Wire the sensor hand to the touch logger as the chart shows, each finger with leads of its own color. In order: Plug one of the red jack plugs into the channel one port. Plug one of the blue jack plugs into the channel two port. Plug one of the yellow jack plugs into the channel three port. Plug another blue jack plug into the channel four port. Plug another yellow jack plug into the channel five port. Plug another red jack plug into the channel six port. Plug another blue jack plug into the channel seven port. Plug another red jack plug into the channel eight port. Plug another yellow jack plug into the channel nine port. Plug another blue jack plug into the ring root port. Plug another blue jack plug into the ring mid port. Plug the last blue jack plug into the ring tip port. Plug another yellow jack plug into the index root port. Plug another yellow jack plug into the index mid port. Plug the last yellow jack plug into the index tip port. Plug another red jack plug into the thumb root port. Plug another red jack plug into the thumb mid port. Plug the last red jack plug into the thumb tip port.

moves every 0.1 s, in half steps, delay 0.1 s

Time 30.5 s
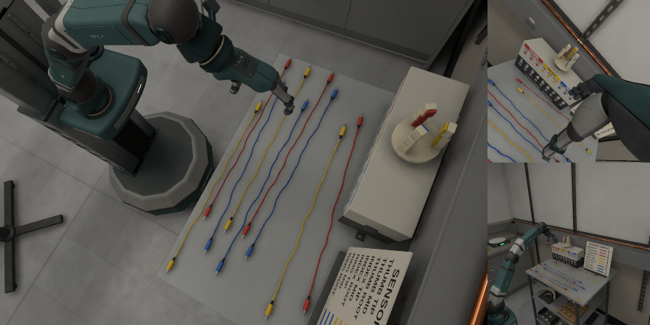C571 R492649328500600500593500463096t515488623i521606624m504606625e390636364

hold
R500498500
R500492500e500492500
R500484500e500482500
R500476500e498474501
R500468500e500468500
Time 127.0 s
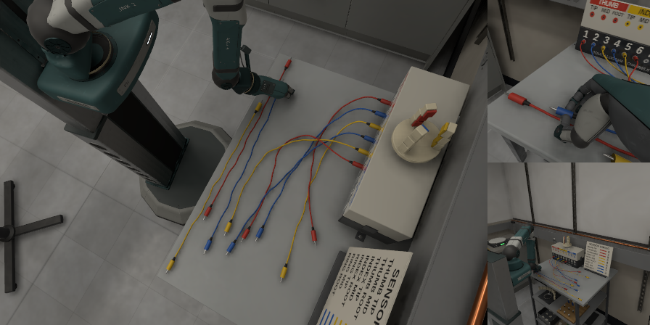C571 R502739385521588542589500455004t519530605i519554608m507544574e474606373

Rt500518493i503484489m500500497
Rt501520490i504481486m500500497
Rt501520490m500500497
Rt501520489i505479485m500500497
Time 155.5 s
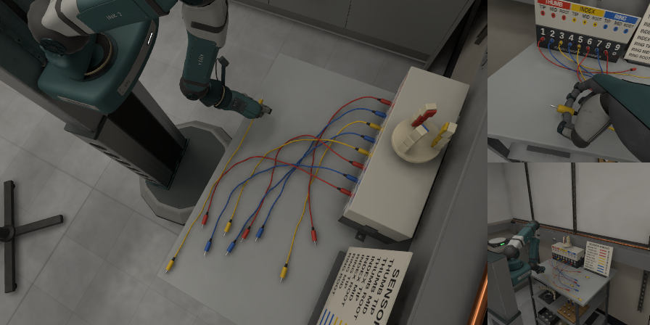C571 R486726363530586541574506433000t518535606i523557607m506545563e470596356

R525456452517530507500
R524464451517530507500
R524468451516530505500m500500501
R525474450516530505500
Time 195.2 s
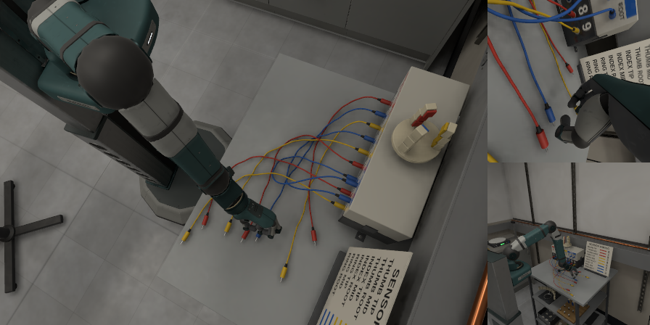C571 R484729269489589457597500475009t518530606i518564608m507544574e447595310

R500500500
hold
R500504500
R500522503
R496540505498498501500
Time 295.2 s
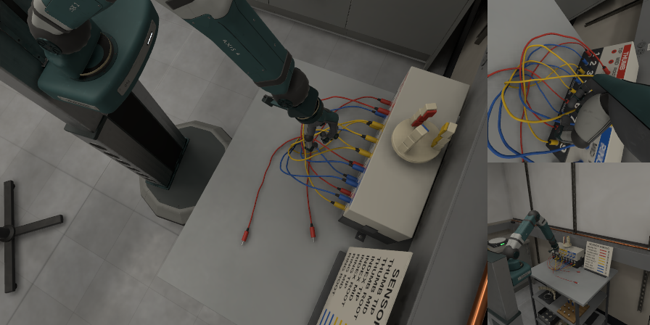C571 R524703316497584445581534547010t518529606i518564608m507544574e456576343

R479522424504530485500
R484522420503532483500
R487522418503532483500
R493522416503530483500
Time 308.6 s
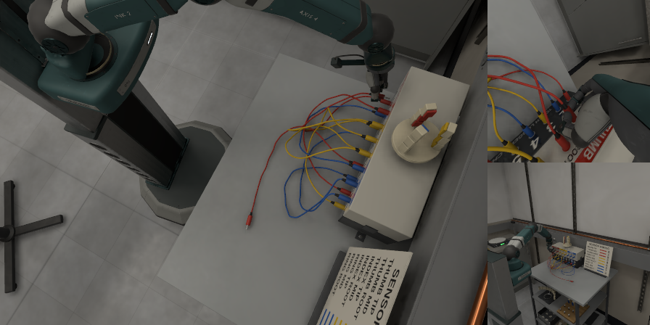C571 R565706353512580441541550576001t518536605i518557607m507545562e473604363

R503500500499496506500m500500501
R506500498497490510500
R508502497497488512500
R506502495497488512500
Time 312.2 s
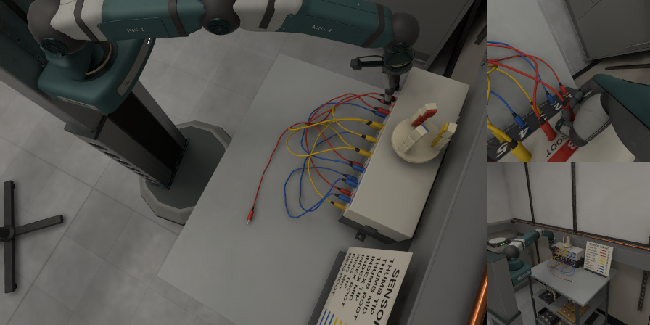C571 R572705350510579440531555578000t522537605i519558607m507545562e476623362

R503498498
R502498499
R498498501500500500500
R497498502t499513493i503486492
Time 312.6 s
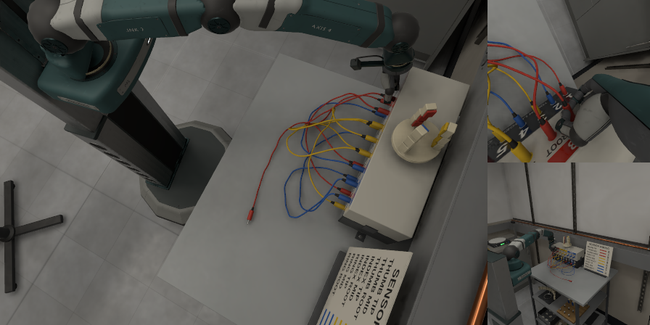C571 R572705350510579440531555578000t522537605i519558607m507545562e476621362

Rt500505498i501495498
Rt501499500i500501500
Rt501497500i500503500
Rt501495500i500504499
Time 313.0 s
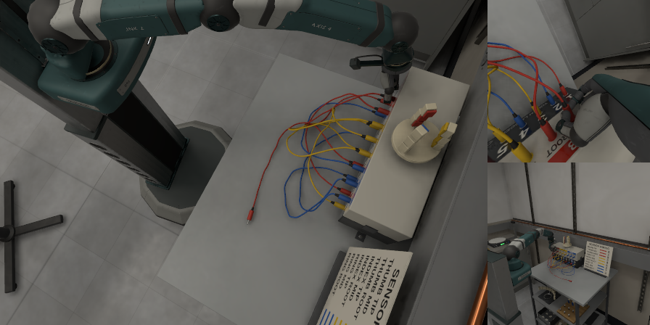C571 R572705351510579440531555578001t521536605i518559608m507545562e476620362

hold
Rt500498500i500503500m500500501
Rt498499500m500499505
R498498501t497499501i499502501m500499506
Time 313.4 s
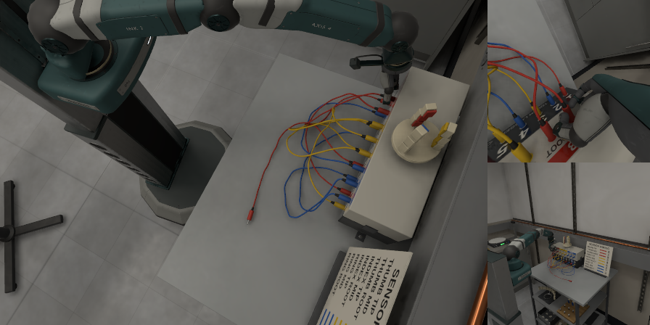C571 R572705351510579440531555578008t522531605i518563607m507545563e476621362

R491486511500498500500t496499501m500500506
R479472525500496500500m500500506
R455454533500496497500m500499505
R431444531m500499504
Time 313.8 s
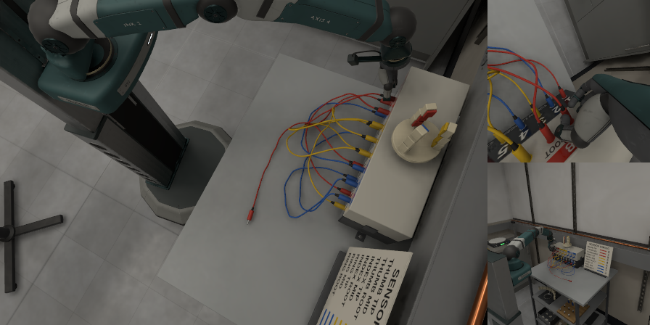C571 R568701354512579440530555578009t518530606i518564608m507544571e474606364

R413454506504508495500
R406476477504518492500
R408496451506526491500
R413510437507532490500
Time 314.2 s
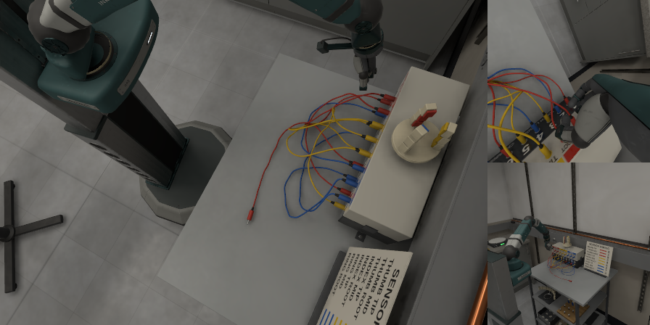C571 R550693353512580441539551577009t518530606i517565608m507543574e463582362

R419516430506534488500
R423516428506534488500
R426514425506534488500
R429512426505534486500
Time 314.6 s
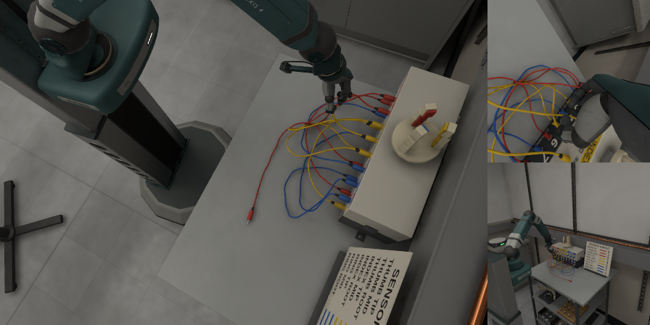C571 R533696338505582443562543566009t518530606i517565608m507543574e456573355

R430512427505534486500
R430510427505534486500
R430510427505534486500
R433512428505534486500
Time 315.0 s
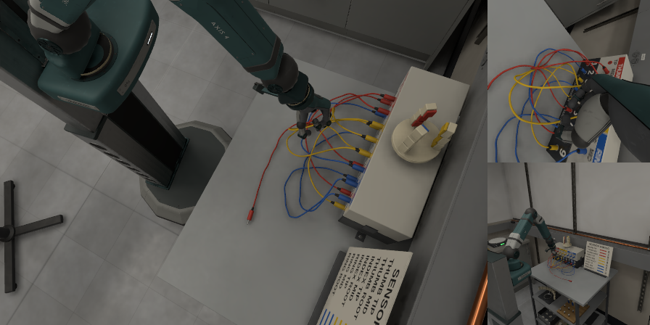C571 R518699323499584446581532549009t518530606i517565608m507543574e451569347

R433516428505534486500
R433520428504534485500
R434522429502534486500
R432526431502534486500
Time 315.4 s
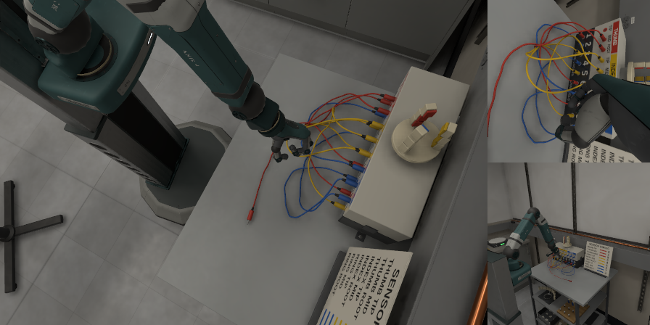C571 R505702310495586449593523530009t518530606i517565608m507543574e448569340

R433532432502534486500
R433536432502534486500
R433544432501534484500
R436552433501534484500
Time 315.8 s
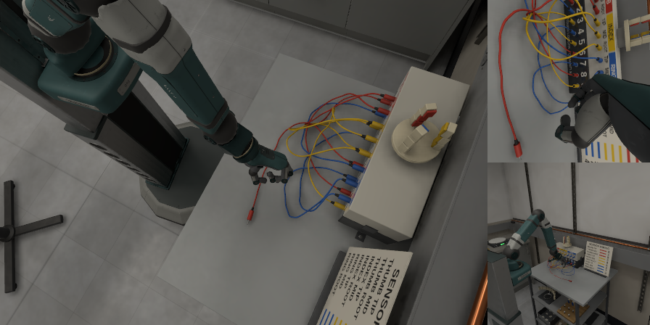C571 R490710294492588453599510502009t518530606i517565608m507543574e446575326

R441566439501530487500
R451576449499526488500
R467570467499516491500
R483556483499508496500
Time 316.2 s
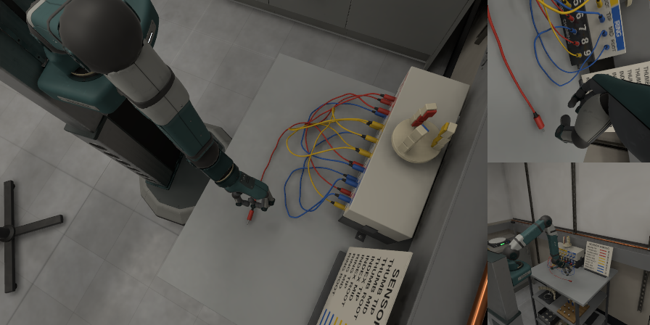C571 R480722284491589456598502482009t518530606i517565608m507543574e447586316

R493532493
hold
R500500500
hold
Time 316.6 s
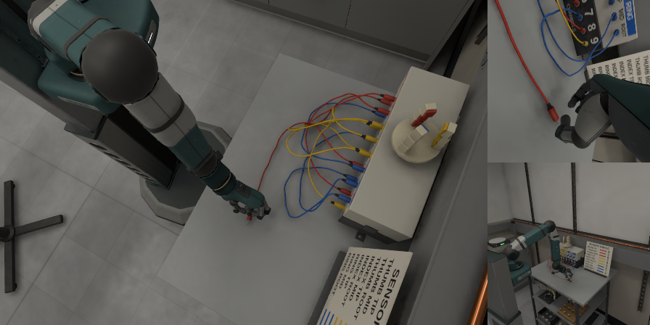C571 R477730282491589456598500479009t518530606i517565608m507543574e448593312

R500502500
R500520503498498501500
R498538504497496502500
R498538504497496502500
R501528502
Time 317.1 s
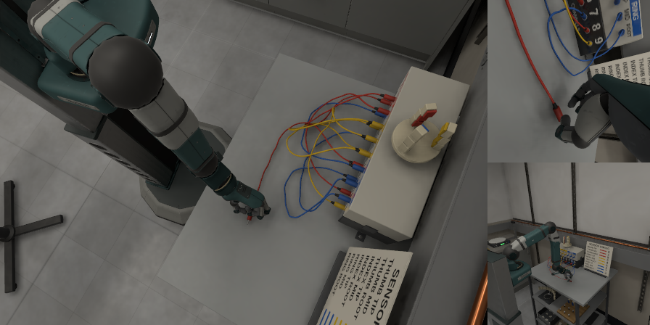C571 R477734282491589455598500480009t518530606i517565608m507543574e450597311

R501520502
R500514500
hold
Rt500505501i500496501
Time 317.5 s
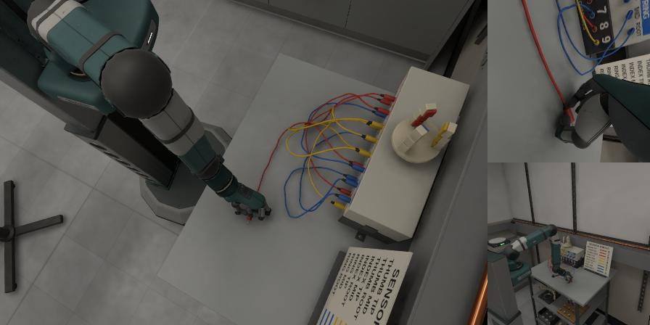C571 R477738282491588454598500481009t517530606i518564607m507543574e451602310

hold
Ri500496501
Rt501502500i501496501
Ri501496501
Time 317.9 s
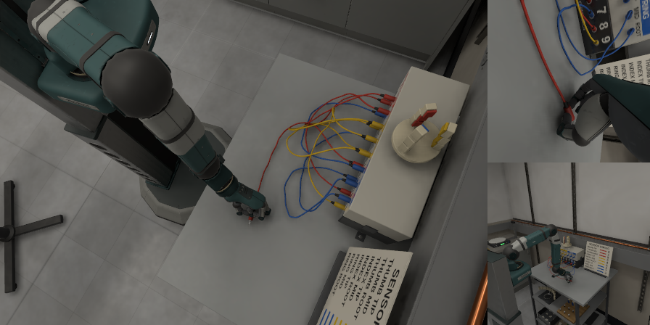C571 R478738282491588454598500481003t517534607i518561607m507543574e451602310

Rt501500499i500498499
Rt501508495i501491495m500500498
Rt502515491i503485491m500500497
Rt503517490i503484491m500500497
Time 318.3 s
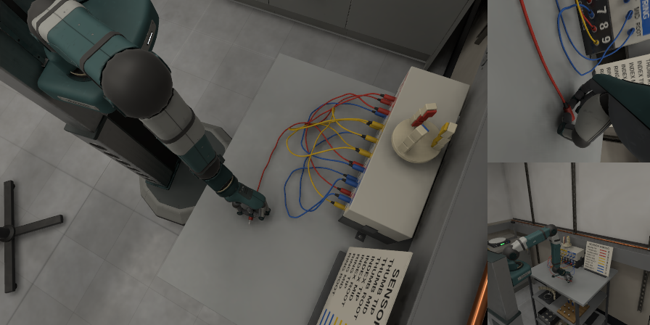C571 R477738282491588454598500481001t517535605i518559606m507543573e451602310

Rt503519489i504482490m500500497
Rm500500497
Rm500500497
Rm500500497
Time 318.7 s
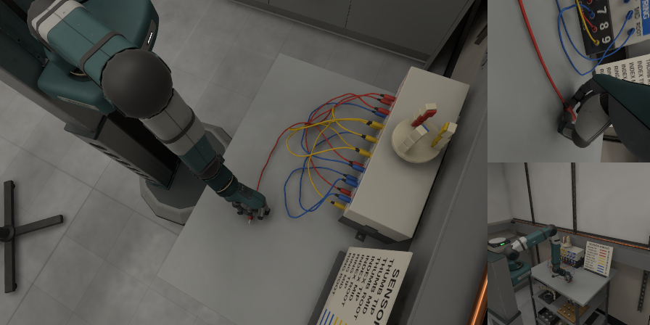C571 R477738282491588454598500481000t517536605i518558606m507543569e451602310

R497504500
R497490502m500500497
R497472507500498500500
R502442523500494503500t502516490i503484490m500500497
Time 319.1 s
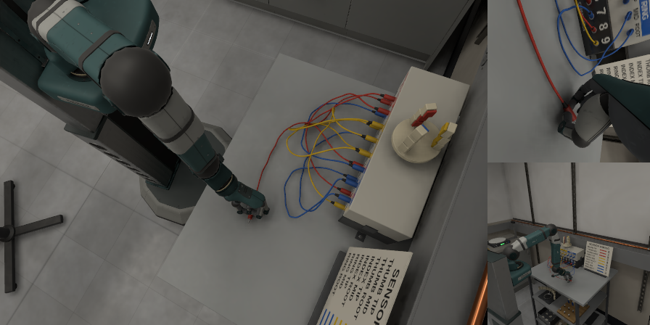C571 R477737283491589454598500481000t517536605i518558607m507544565e451601310

R503420545501488504500t502512493i503487493
R507422567499482506500t501508496i501491495m500501498
R513434582499478506500t501510495i502489494
R516448590500474507500t502512493i503488492m500501499
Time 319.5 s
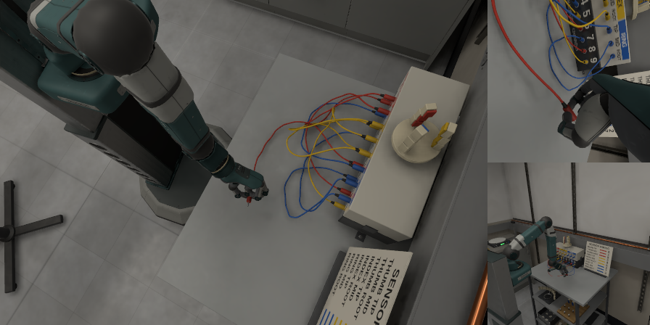C571 R479720296494588453600503494000t517536605i518558607m507544563e449583322

R518456596500470510500t502514492i503486491
R521462601499468508500t502516491i503484490
R525466603499466508500t503518489i504483489
R530470602500464510500
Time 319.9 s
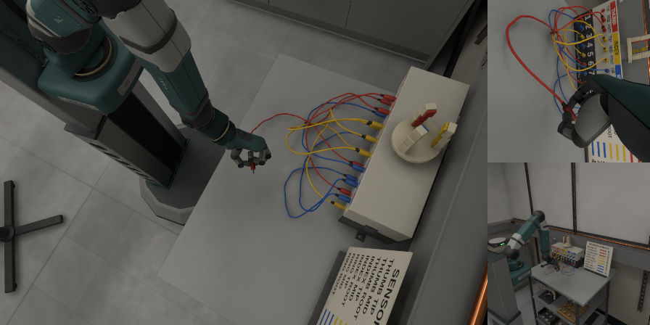C571 R483711317500587451598510518000t517536605i519558607m507545562e450572337

R534472599500464510500t503519489i503482488
R536474597497464510500
R541474597497464510500
R547476595497464510500
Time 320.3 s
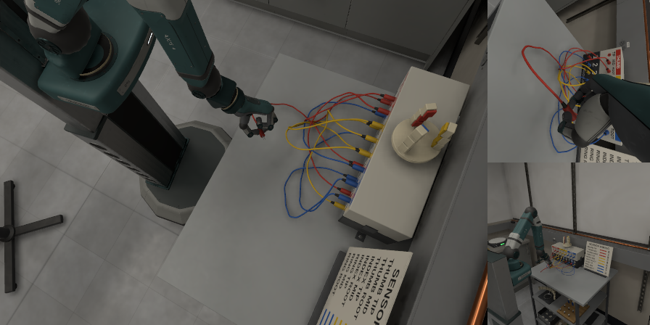C571 R489706334506586450590517540000t518536606i519558607m507545562e449567348

R553478593495464511500
R559478591495464511500
R563480587494464512500
R573484583494466512500
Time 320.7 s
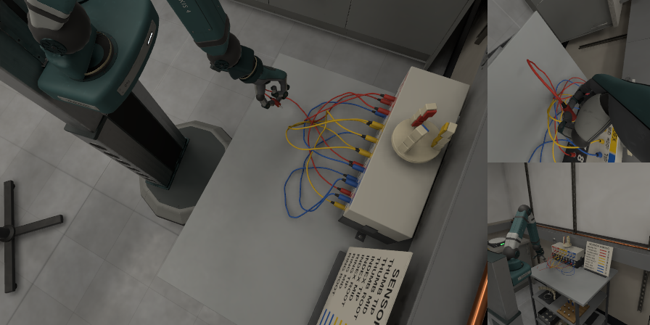C571 R502700355514585449572527563000t518536605i519558607m507545562e447563362

R581486577494468512500
R590490566492472513500
R596494554492474513500
R600500539492478513500
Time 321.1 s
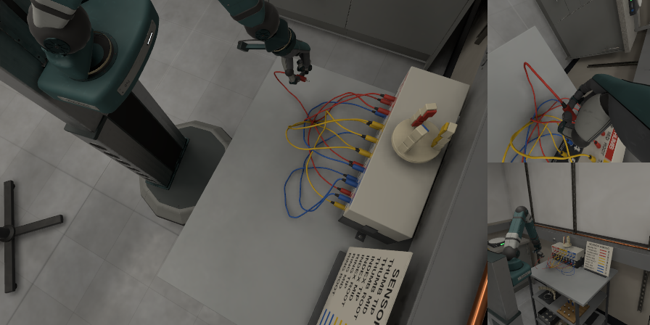C571 R521698368517583447554537575000t518536605i519558607m507545562e452568369

R603504526494482512500
R605510512494486509500
R605514498496490508500
R605516485495494506500
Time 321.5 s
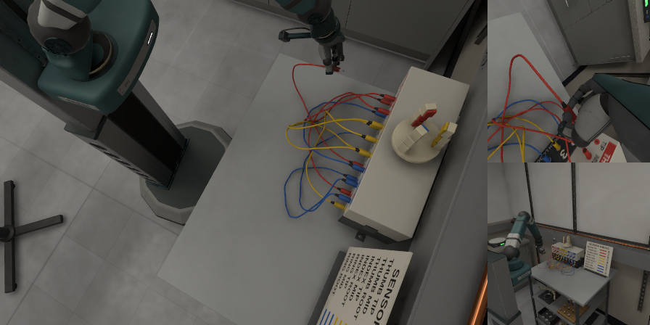C571 R541700371516582445543545579000t518536606i519558607m507545562e460577371

R604518476496498505500
R596518469
R587518467500502500500
R565514470499504498500
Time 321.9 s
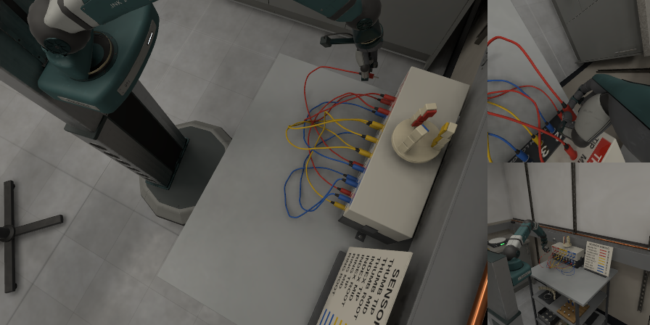C571 R564704365512581443540549578000t518536606i519558607m507545562e473602368

R545510477
R525504487
Ri504481487
Rt502517490i503482488
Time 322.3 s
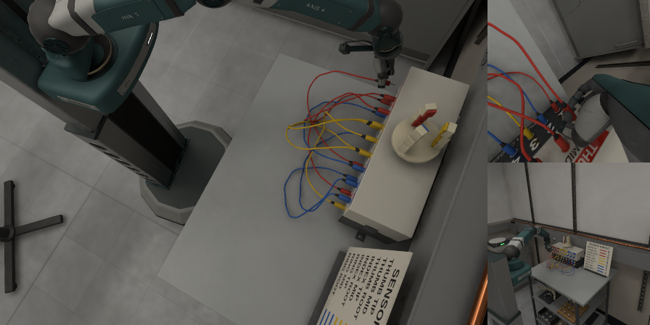C571 R570706362512581443541549577000t518536606i519558607m507545562e475611367

Rt502513493i503486491
R502500499500498500500t501509496i502489494m500501499
R505502496497490502500t501508497i502490495
R510502493493482507500
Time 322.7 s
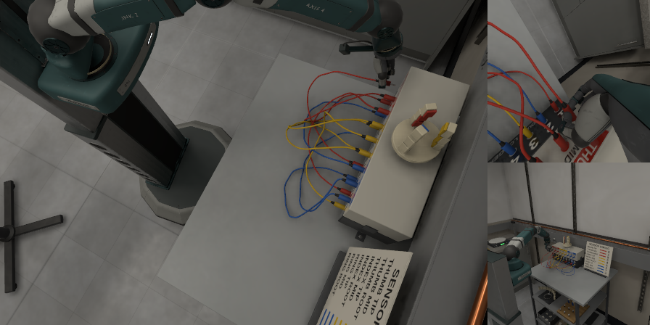C571 R570706362513581442540549578001t518536606i519558608m507545562e475611367

R508502494495486506500m500500501
Rt501510495i501489493
Rt501509496i500490494
hold
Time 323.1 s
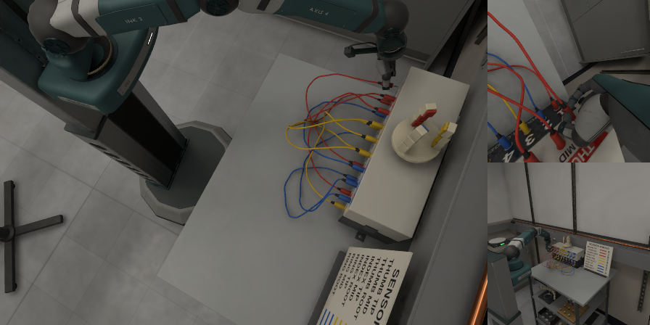C571 R572706361515580441532552579001t517535606i518557608m507546562e476616367

hold
hold
R498498501500498500500
R500496503
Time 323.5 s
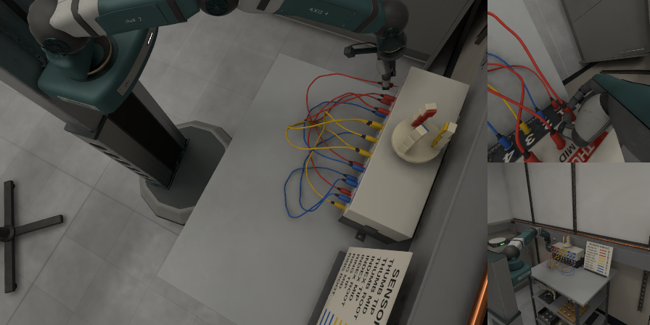C571 R572706361515580441532552579001t517535606i518557608m507546562e476616367

R503496500500498500500
R508498497
R510500493
R508500494
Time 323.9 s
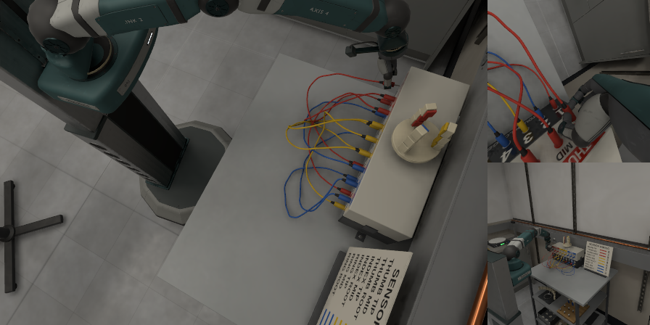C571 R573705361516579441531553579001t517535606i518557608m507546562e476618367

R506498498500500500500
R506496501
R506496501i502490493
R506498501t502512494i503488492
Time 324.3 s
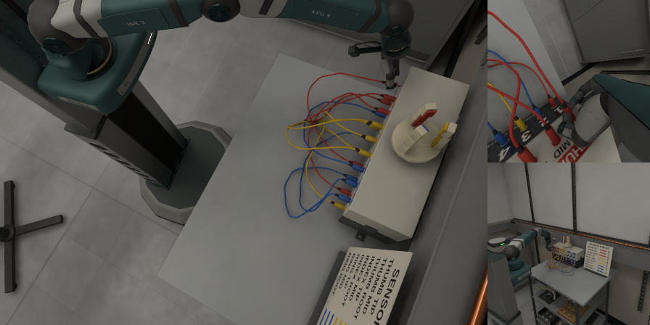C571 R574705361515579441531553579001t518535607i518557608m507546562e476620367

Rt502514492i503486490
R503496500t502516491i504484489
Rt501518490i504483488
Rt501520488i504481486
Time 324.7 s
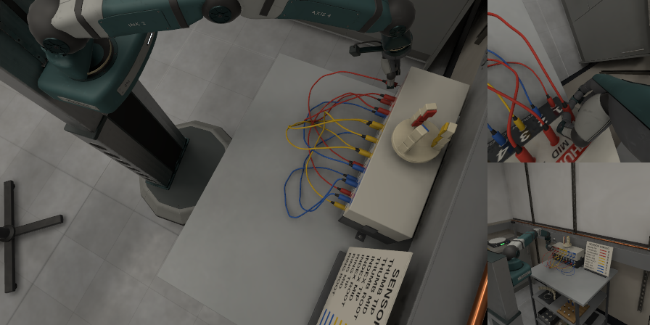C571 R574705361515579441531553579001t519535606i518557607m507546562e476621367

hold
R502498499
R506498495
R510498493
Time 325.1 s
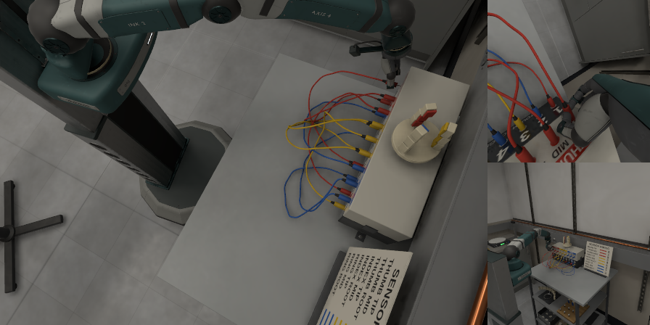C571 R575705361515579441531553579001t519536606i519557607m507546562e476622367

R516498491
R515498489500502500500
R515496489
R512496489
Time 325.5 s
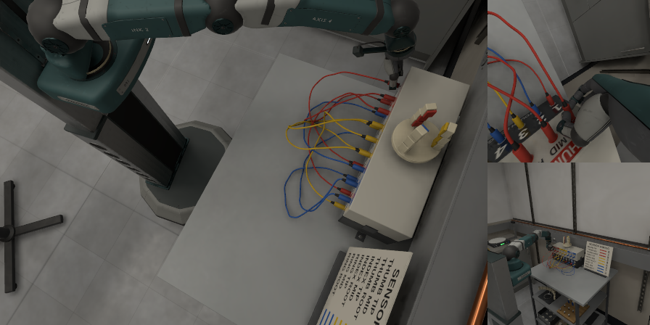C571 R576705360515579441531553579001t520536606i519557607m507546562e477631366

R510496490t501520488i504481488e495538496
R506496495e493540497
Re496526501
hold
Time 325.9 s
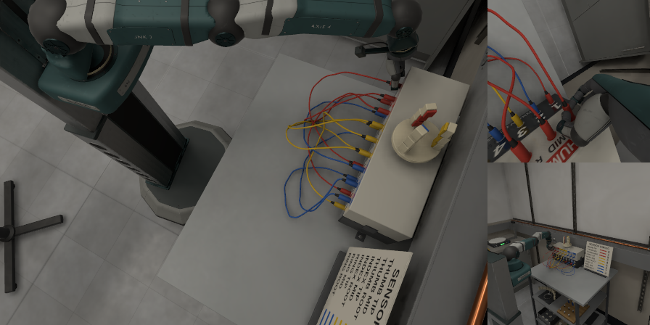C571 R577705360515579441531553579000t520536606i518558608m507546562e476637366

hold
hold
R503498498e504476499
R501498502e506452501
R500498503500500500500e501452502
